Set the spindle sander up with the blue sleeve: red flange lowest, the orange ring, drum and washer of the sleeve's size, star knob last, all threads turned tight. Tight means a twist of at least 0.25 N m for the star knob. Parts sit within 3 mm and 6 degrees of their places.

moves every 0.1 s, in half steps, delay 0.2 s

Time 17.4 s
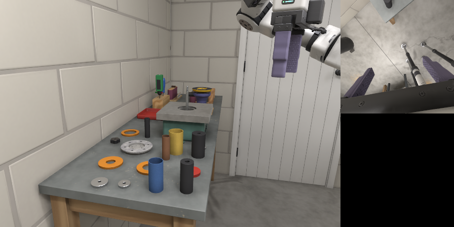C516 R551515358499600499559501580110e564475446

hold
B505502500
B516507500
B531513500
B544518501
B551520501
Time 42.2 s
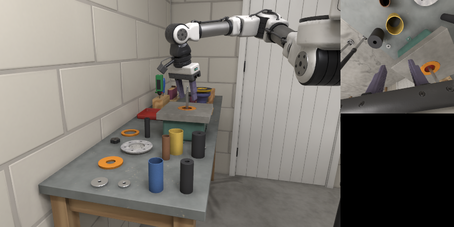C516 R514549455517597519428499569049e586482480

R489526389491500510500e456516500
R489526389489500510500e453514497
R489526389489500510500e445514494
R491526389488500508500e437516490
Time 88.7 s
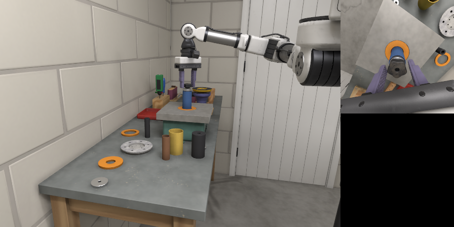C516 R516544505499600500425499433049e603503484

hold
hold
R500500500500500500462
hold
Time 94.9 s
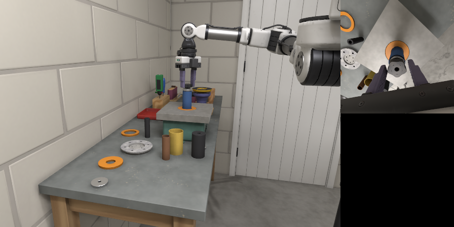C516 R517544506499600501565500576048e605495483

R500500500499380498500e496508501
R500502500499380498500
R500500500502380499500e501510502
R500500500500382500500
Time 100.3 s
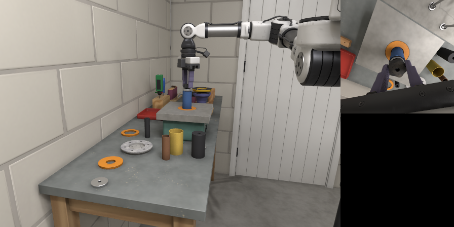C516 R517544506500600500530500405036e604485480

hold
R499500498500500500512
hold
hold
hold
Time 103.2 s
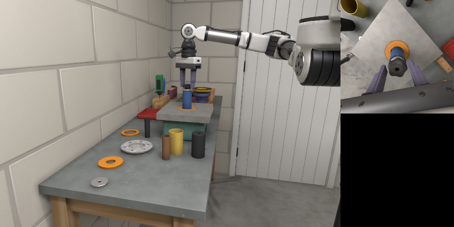C516 R517544505499600500419499558048e604501484

R500500500502380499500
R500500500500380500500e496504501
R500502500500382500500
R500500500500382500500e496504501
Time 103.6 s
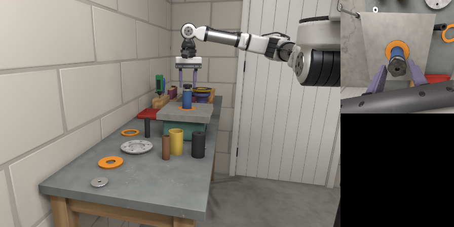C516 R517544506499600501402499479048e604503484

R500500500500404500460
R500498500500446500460
R500500500500482500460
hold
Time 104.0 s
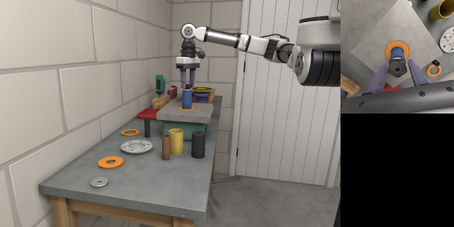C516 R517544505499600500441500419048e603504484

R500500500500500500460
R500500500500500500490
R500500500500500500490
R500500500500500500490
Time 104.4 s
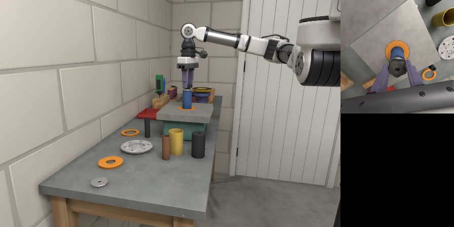C516 R517544505499600500444500417037e603504484

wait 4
R500500500500546500500
R500500500500594500500e504492499
R500500500500618500500
R500500500500620500500e504492499
R500500500500620500500
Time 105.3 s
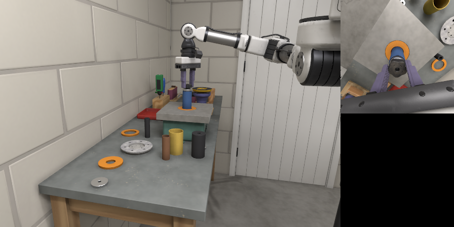C516 R516544505499600501410499456037e603503484

R500500500500620500500e506490498
R500500500500620500500
R500500500500620500500e501484497
R502500499500620500500
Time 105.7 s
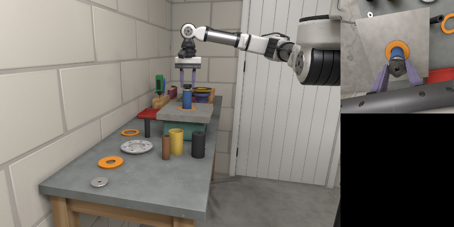C516 R516544505499600501407499537037e604501484

R502500499500618500500e501486497
R502500499500618500500
R502500499500620500500e506490498
R502500499500620500500
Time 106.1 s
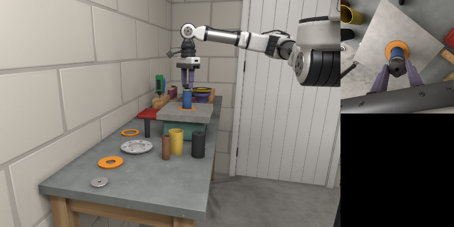C516 R516544506499600500464499593037e604499483

R502500499500620500500e503482497
R502500499500620500500
R502500499500620500500
R502500499500620500500e503484497
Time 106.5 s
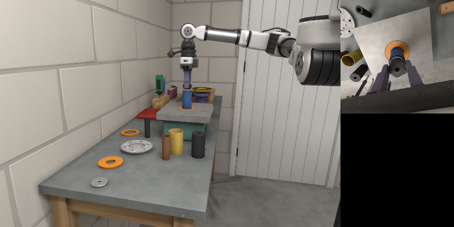C516 R516544506499600500555500584037e604496483

R502498499500620500500
R502498499500620500500e501478496
R501498497500620500500
R501498497500620500500e502480495
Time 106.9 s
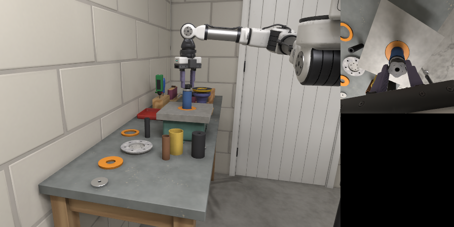C516 R516544506499600500597501526037e604493482

R501498497500620500500
R501498497500620500500e500476494
R499498498500620500500
R499498498501618502500e500476494
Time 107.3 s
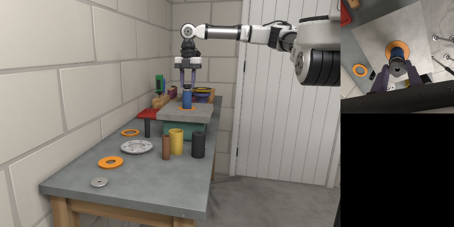C516 R517544506499600500584501445037e604490481

R499498498501612502500
R499498498500574500500
hold
hold
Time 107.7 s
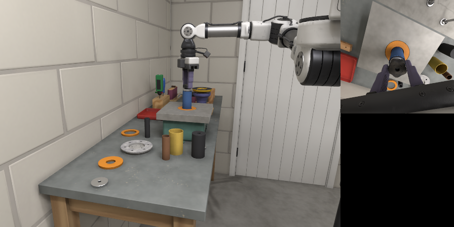C516 R517545506500600500525501403037e604486480

hold
R500498500501500502511
hold
hold
hold
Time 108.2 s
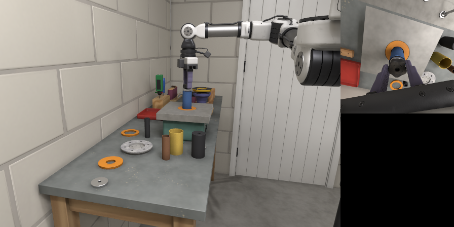C516 R517544506499600500525501403039e605486480

hold
R500500500
R500500500500476500500e500500500
R500500500500434500500
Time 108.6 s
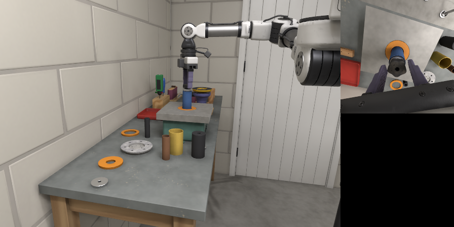C516 R517544505499600501526501403048e605486480

R500500500499402498500e499516504
R500502500499390498500
R500500500502390499500e499516504
R500500500500388500500
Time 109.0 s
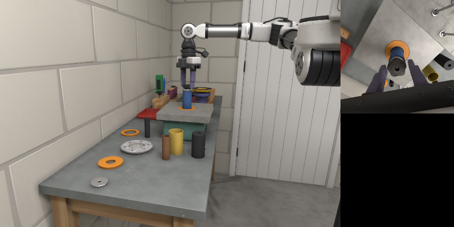C516 R517544506499600500580501440048e604489481

R500500500500388500500e501516504
R500502500500388500500
R500500500500388500500e499512503
R500500500500388500500
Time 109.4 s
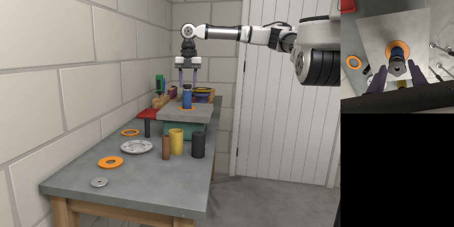C516 R517544506499600501600501504048e605493482

R500500500502390499500
R500500500502390499500e497512503
R500500500500388500500
R500500500500388500500e499510503
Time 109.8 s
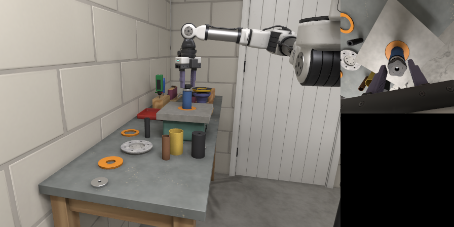C516 R516544506499600501561500579048e605496483

R500502500500388500500
R500500500502388499500e494506502
R500500500502388499500
R500500500502388499500e496506501
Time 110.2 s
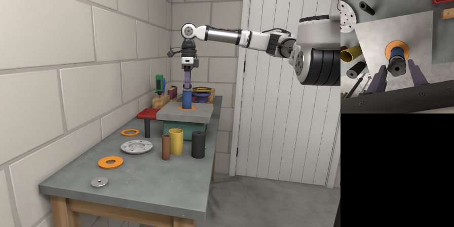C516 R517544506499600500497500600048e604498483

R500500500499390498500
R500500500499390498500e494506502
R500500500500388500500
R500500500500388500500e503510501
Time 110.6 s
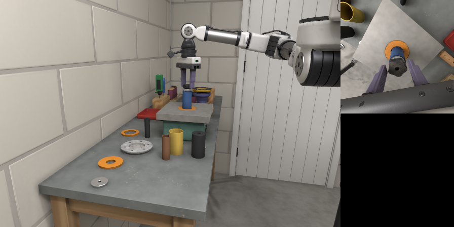C516 R517544506499600500422499562048e604500484

R500500500500388500500
R500500500500388500500e498504501
R499502498500388500500
R500500500500390500500e500504500
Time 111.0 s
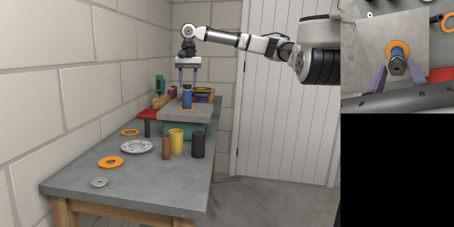C516 R517544505499600500400499498048e603502484

R500500500500412500460
R500498500500450500460
R500500500500482500460
R500500500500496500460
